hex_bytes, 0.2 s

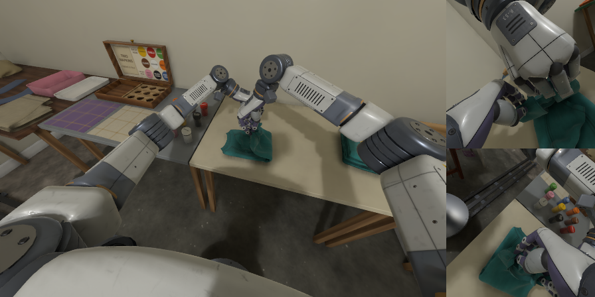R 113 377 429, 33 94 -8, -92 34 20, 0, tips 13 47 122, 23 55 125, 3 57 125, -12 51 122, -28 53 109. L 136 394 531, 33 94 -8, -92 34 20, 1, tips 18 -43 123, 24 -59 126, 5 -58 126, -12 -52 122, -27 -53 109. Base. Camera 513, 0 75 67, 100 0 0

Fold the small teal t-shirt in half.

800800800800800800FFF800800800800800800800800800800800800800800800800800800800800800FFF8008008008008008008008008008008008008008008007FB7F6800
